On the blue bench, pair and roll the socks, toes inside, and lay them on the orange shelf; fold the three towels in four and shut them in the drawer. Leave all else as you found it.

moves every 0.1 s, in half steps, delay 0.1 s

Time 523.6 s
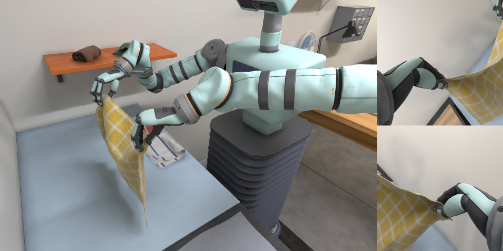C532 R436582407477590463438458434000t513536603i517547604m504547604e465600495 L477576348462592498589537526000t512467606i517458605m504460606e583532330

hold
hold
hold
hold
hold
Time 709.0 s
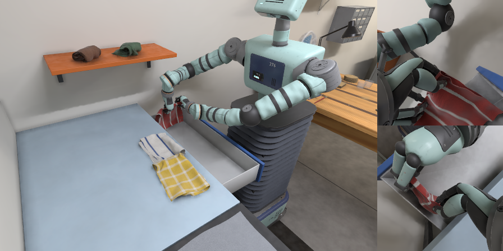C532 R472649526458567561538574445000t514535603i519547605m504547605e504612578 L490649539451567556538574445001t514464603i518450605m503452604e568614452

hold
hold
hold
hold
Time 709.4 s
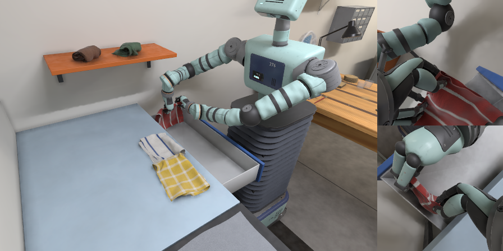C532 R472649526458567561538574445000t514535603i519547605m504547605e504612578 L490649539451567556538574445001t514464603i518450605m503452604e568614452

hold
R507506493 L508506491497500498500
R513510485 L513510485495502494500
R516512480 L515510481495502494500
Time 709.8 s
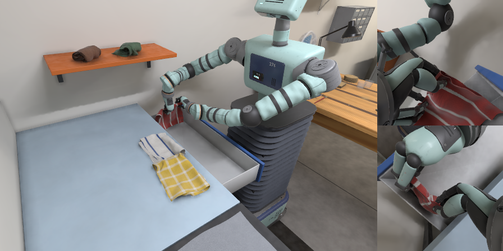C532 R474650525458567561538574445000t514535603i519547605m504547605e504613577 L492650537453569555539572443001t514464603i518450605m503452604e568614450

R515512481 L514512480495502494500
R515512481 L514512483495504494500
R514512480 L515512481495502494500
R515512479e505514482 L515510481493502493500
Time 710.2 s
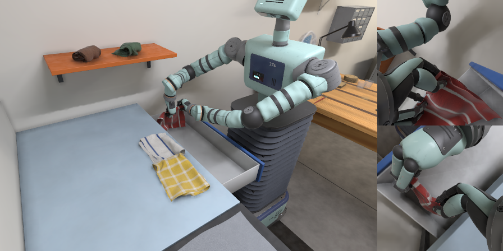C532 R476653521458567561538574445000t514535603i519547605m504547605e504615573 L494653533457574552542567439001t514464603i518450605m503452604e568614444

R516510480497498501500 L515508479493502493500
R517510478 L517508478493502495500
R517510478498500499500 L517510478493500495500
R517508478 L516510480493500493500
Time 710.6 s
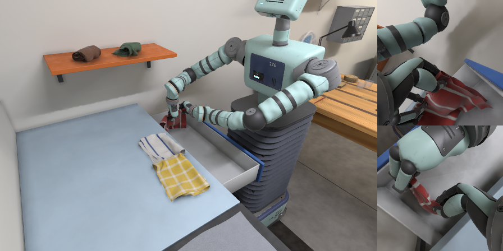C532 R480655516458568560539573444000t514535603i519547605m504547605e505617570 L498655528461578548544562435001t514464603i518450605m503452604e569613439

R517508478498500499500 L516508480493502493500
R516510480497500498500 L515508479493502495500
R516510480 L516508480493500495500
R516512480497500498500 L515512481492500494500
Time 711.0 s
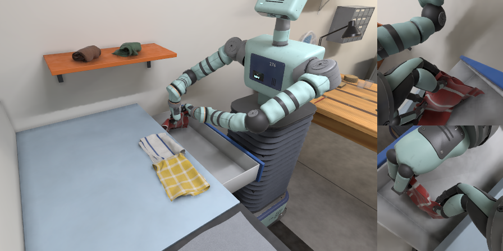C532 R483657510459570559540572443000t514535603i519547605m504547605e505619566 L501657523465583544547556432001t514464603i518450605m503452604e570612434

R515514481495500497500 L515516481490500493500
R514516483493500495500e513520487 L514516483488500492500
R514516483495500497500 L513514485488500492500
R515516481494500498500 L514516483488500492500
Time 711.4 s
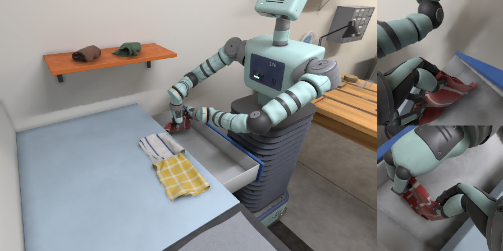C532 R486660507461573557542569440000t514535603i519547605m504547605e508622564 L504660519470588537550548428001t514464603i518450605m503452604e570610431

R514516483494500498500 L512516482488500492500
R514518483493500495500 L514516483488500492500
R513516485495500497500 L513514485490500493500
R510510490497500498500 L508510491493500495500
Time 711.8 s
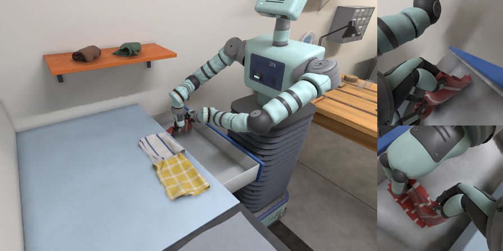C532 R489664503463576553543565437000t514535603i519547605m504547605e510625562 L506664515475592529553538424001t514464603i518450605m503452604e570608429

L505504496
hold
hold
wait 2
R503510495490500493500 L505512496493500495500
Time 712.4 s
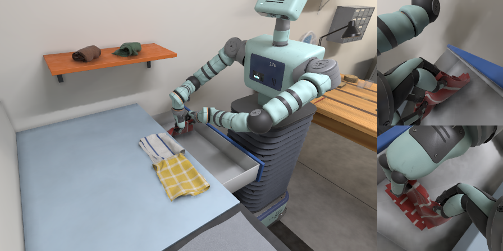C532 R489664502464577553543564437000t514535603i519547605m504547605e511626562 L507664514476593529553537424001t514464603i518450605m503452604e570608429

R507520490479500485500 L508522491488500489500
R510524490475500483500 L510526490486500488500
R508526491474500485500e532526510 L508526488486502488500
R508526491474500485500e530526509 L510524490486502488500
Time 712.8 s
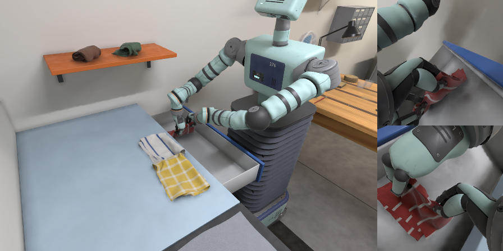C532 R490669500472587540549549428000t514535603i519547605m504547605e516631564 L508669512483596520555527421001t514465603i518451605m503452604e566603431

R508526491477500484500e526520508 L508524491485500490500
R504522498479500485500e523516509 L505524496487500491500
R501518503479500485500 L502520501487500491500
R498520506479500485500 L498518503487500491500
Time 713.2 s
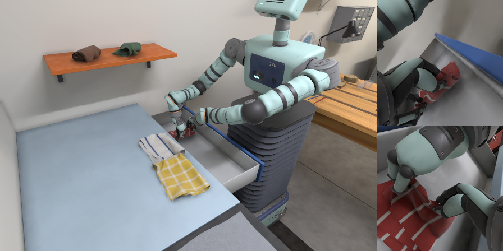C532 R492674498484596524554529421000t514535603i519547605m504547605e522635566 L509674510490599511556514418001t514465603i518451605m503452604e562598436

R498520506477500487500 L498518506488500492500
R498518506477500487500 L498520506488500492500
R497518508480500486500 L497518505488500492500e494504530
R494512508487500491500 L497510508492500497500e501512520
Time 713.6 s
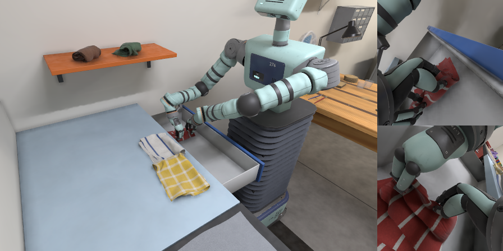C532 R491678499495600507556509418000t514535603i519547605m504547605e525637568 L509678511497600501557503418001t514465603i518451605m503452604e560597443

R493506510495500497500 L495506511e504516512
R494504513497500498500 L494504513500500500500e505516513
R494506513 L494504513e505516513
R494504513497500498500 L492504512e505514513
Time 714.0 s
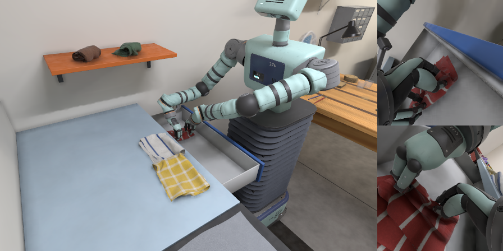C532 R489680502499600502556502417000t514535603i519547605m504547605e525636569 L507680514498600499556500417001t514465603i518451605m503452604e561601446

R494504513 L495504511e505516513
L498502506e503508507
hold
hold
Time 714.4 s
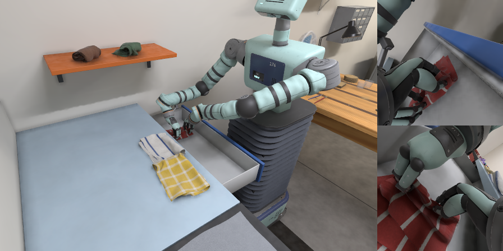C532 R488680504500600500556500417000t514535603i519547605m504547605e525636570 L506680516498600499556500417001t514465603i518451605m503452604e562603448

hold
Lt500489496
R500500500t500509497i498492497m500497498 L500500500t500494497i500507497m500502499e504508498
Rt499499500i499500499m500502499 Lt499503500i500501499m500498500e505512496
R503498499t498494501i499503500m500503500 L503500499t499508501i500498500m500496501
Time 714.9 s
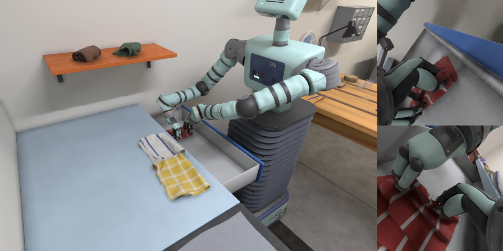C532 R488680504500600501556501417000t514535603i518547605m504548605e525636570 L506680516498600499556500417001t514465603i518451605m503452604e562604448

R503498499t499487501i500510500m500509500 L503498499t499514502i500492501m500491501e505508496
Rt499490502i500506501m500504501 Lt499510502i500495501m500496501e507512497
R503498499t500490501i500508501m500507501 Lt500510501i500492500m500493500
R503496499t500492500i500507500m500507500 L501496498t500506500i500494500m500494500
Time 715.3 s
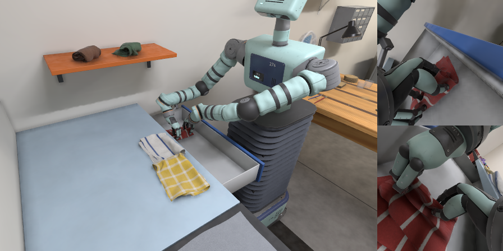C532 R488679504500600501556501417018t513524605i518555605m504554605e525636570 L506679516498600499556500417019t513477605i518445606m503445605e563606447

R501486498i500505500m500506500 L503484499m500495500
R501474498t500497500 L503474499
R502470501i500501500 L502470501
R502470501498500499500 L502470501
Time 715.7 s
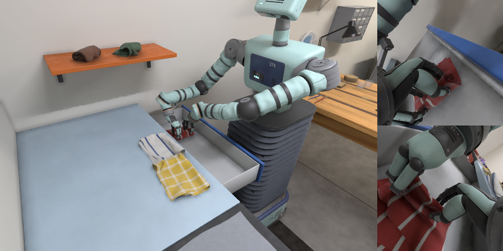C532 R488675503500600501556501417030t513518604i518560605m504560605e523634572 L506675516498600499556500417029t513481604i518440605m503440605e562603445

R503470499 L503470499
R503470499 L503468495
R501476503 L513468477
R500482507 L523470460499500502500
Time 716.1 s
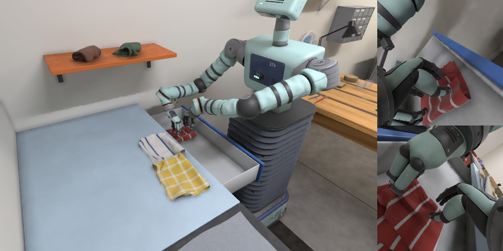C532 R488668504500600500557500417030t513518605i518561605m504561605e521632574 L506668515498600499556500417029t513482604i518440605m503440605e561598440

R500484507 L528472452
R500486507e496496502 L528472452
R499486509 L528470452497500501500
R500486507 L528470452
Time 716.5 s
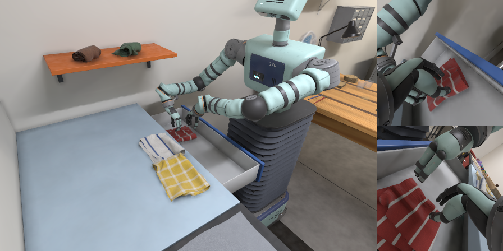C532 R488665505500600500556500417030t513518605i518561605m504561605e520631576 L512661504497600498557500418029t513482604i518440605m503440605e564593426

R500486507 L528470452500500500500
R500486507 L527470450500500500500
R500486507 L527470450499500502500
R497486508 L526474455
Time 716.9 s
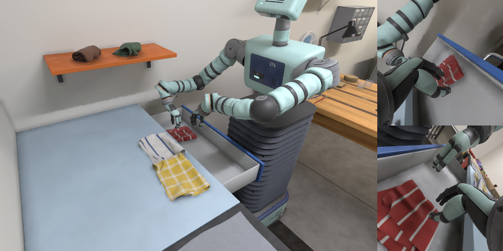C532 R487661507500600500556500417030t513518605i518561605m504561605e519629578 L517654493496600497557500418029t513482604i518440605m503440605e569587414

R499492504 L516486472
R502498501 L506496492
hold
L502502501
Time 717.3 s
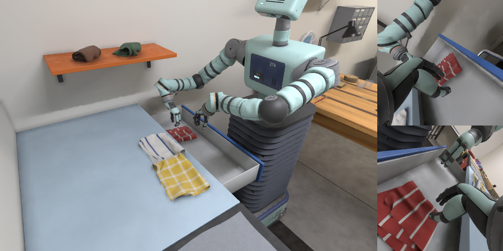C532 R487660508500600500556500417030t513518605i518561605m504561605e518628578 L520651488495600497557500418029t513482604i518440605m503440605e571585410

hold
hold
R514512515497494498500
R526524530495490497500
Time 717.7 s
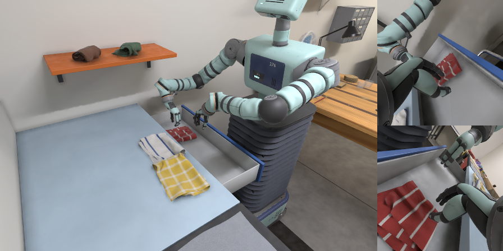C532 R489661510501600498559498419030t513518605i518561605m504561605e520629580 L520651488496600497557500418029t513482604i518440605m503440605e571585411

R528528534493490495500
R528528534493490493500
R528528534495488494500e528512519
R528528534493488495500
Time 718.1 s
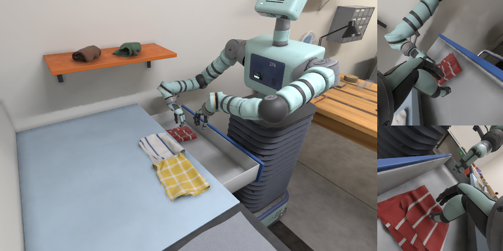C532 R494667517505600494564492424030t513518605i518561605m504561605e526631585 L520651488496600497557500418029t513482604i518440605m503440605e571585411

R529528532495490494500
R528528534495490494500
R528528534492488494500
R527526531493490495500
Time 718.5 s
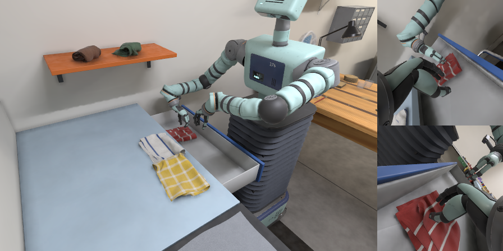C532 R500673524511599489570485430030t513518605i518561605m504561605e532633589 L520651488496600497557500418029t513482604i518440605m503440605e571585410

R516524518498494496500
R505522506
R503520499
R503518499
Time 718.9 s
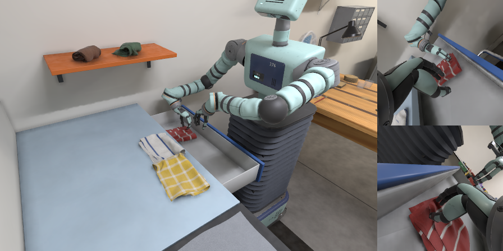C532 R502678526513598488571482432030t513518605i518561605m504561605e534634590 L520651488496600497557500418029t513482604i518440605m503440605e571585410

R503518499
R503518499
R501512498
R500504500
